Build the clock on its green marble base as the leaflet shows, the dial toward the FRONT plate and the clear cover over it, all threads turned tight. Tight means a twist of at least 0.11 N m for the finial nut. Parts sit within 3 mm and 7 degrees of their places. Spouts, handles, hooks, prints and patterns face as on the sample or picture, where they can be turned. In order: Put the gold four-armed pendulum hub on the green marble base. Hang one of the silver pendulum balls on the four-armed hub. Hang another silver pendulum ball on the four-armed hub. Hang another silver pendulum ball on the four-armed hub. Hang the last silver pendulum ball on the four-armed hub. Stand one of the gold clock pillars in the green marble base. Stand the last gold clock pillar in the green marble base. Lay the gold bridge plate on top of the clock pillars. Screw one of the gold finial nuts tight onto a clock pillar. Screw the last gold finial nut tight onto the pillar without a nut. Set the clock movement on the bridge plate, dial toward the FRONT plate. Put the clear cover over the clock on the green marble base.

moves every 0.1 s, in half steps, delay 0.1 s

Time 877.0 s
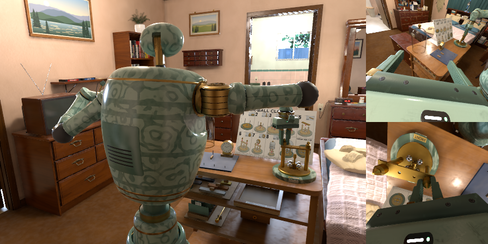C513 R619595537501600500400501498020e604527467 L416550598592526530528511405110e363571518

R499500503502570499500
R499500503502528499500
hold
hold
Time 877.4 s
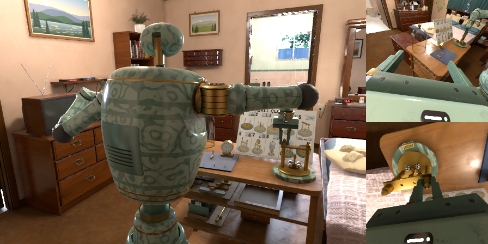C513 R619595537501600500408501539020e604528467 L416550598592526530528511405110e363571518

R500500500500500500500
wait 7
R500500500500492500512
R500500500502454499500
R499500503502412499500
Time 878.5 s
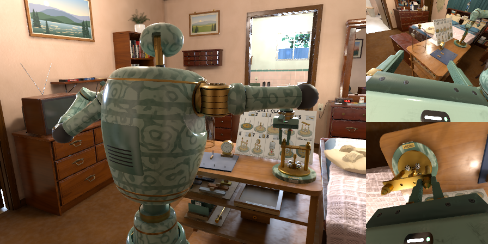C513 R619595537500600500406500534032e604528466 L416550598592526530528511405110e363571518

R501498502500388500500
R500498500498384501500
R500500500500384500500
R500500500500384500500
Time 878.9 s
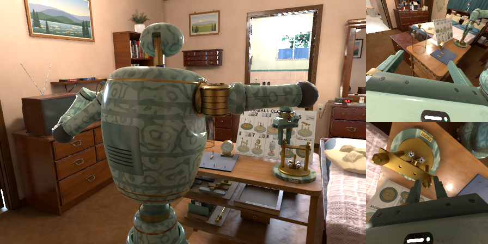C513 R619595537500600500409500458032e604527467 L416550598592526530528511405110e363571518

R499498498500384500500
R499498498500384500500
R500500500500384500500
R500500500500384500500e499486505
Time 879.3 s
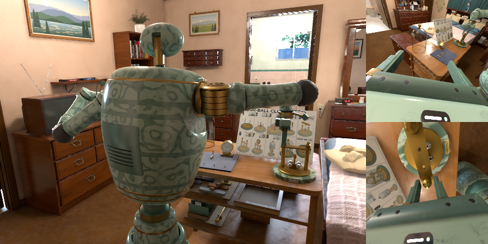C513 R619595537500600501470501405032e604525467 L416550598592526530528511405110e363571518

R500498500500384500500
R500498500502384499500
R500500500500384500500
R499500498500384500500
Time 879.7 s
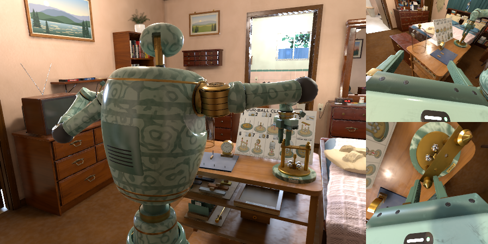C513 R619595537500600501550500414032e604523468 L416550598592526530528511405110e363571518

R500498500500384500500
R500498500500384500500
R500500500500384500500
R499500498500384500500
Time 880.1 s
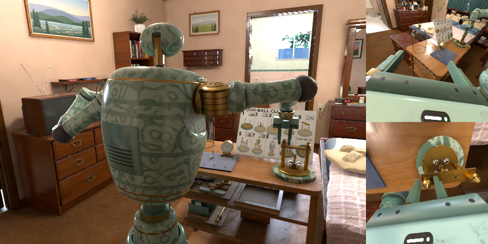C513 R619595537500600500598500479032e604522468 L416550598592526530528511405110e363571518

R499498498500384500500
R500498500500384500500
R500500500500384500500e498488504
R502500499500384500500
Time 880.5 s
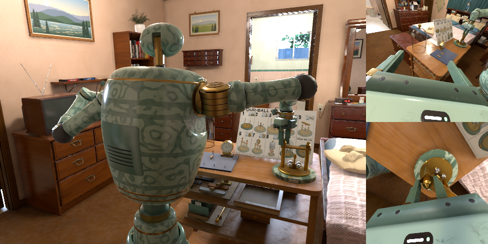C513 R619595537501600500581499558032e604521469 L416550598592526530528511405110e363571518

R499498498500384500500
R500500500500384500500
R500500500500384500500
R500500500500384500500
